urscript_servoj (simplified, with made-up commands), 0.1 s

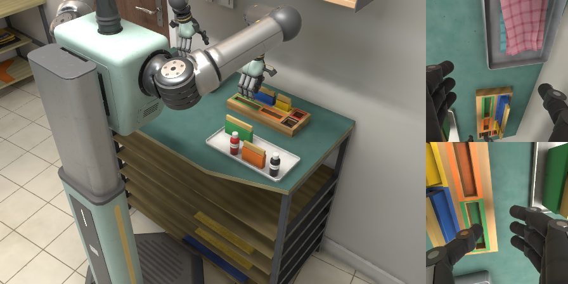R joints 108 22 -118 89 -71 21 -25, 558 -137 127, -8 0 -100, -100 -1 8, 34, tips 0 -27 145, 23 25 146, 0 25 147, -23 25 146. L joints 117 40 -116 108 -63 7 -21, 575 167 197, 24 -14 -96, 97 2 24, 110, tips 0 65 145, 23 -62 147, 0 -63 146, -23 -63 147. Torso joints 770. Base. Camera -571 -910 1016, 58 50 -64, 65 -76 -1
right: servoj([1.8773, 0.3828, -2.0566, 1.5447, -1.2453, 0.3656, -0.4436])
right: rq_move(186)
right: set_thumb([0.000, -0.027, 0.145])
right: set_index([0.023, 0.025, 0.146])
right: set_middle([0.000, 0.025, 0.147])
right: set_ring([-0.023, 0.025, 0.146])
left: servoj([2.0367, 0.6941, -2.0180, 1.8926, -1.0971, 0.1157, -0.3666])
left: rq_move(33)
left: set_thumb([0.000, 0.065, 0.145])
left: set_index([0.023, -0.062, 0.147])
left: set_middle([0.000, -0.063, 0.146])
left: set_ring([-0.023, -0.063, 0.147])
set_torso([0.770])
set_base([0.000, 0.000, 0.0000])

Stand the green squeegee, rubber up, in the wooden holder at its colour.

right: servoj([1.9068, 0.4920, -2.0548, 1.7669, -1.2299, 0.3122, -0.3416])
right: set_middle([0.000, 0.025, 0.146])
left: rq_move(32)
left: set_index([0.023, -0.063, 0.147])
left: set_ring([-0.023, -0.062, 0.146])
set_base([0.000, 0.000, -0.0003])
